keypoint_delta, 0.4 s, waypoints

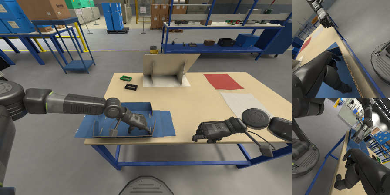R 267 486 190, -14 99 1, -99 -14 3, 31, tips 16 16 108, 16 79 110, 6 44 74, -10 40 66, -21 39 59. L -36 514 253, 0 100 0, -100 0 -1, 64, tips 15 8 123, 15 -97 126, 6 -44 74, -10 -40 67, -21 -39 60. Base. Head 0 39. Camera 531, 0 70 72, 100 0 0

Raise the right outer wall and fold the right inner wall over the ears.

R461455525537505500464495502t500474515i499526514m500500500r500500499l500499500 L489448507495500499504501498t500502500i500494499m500500500r500500499l500500500 B500500500
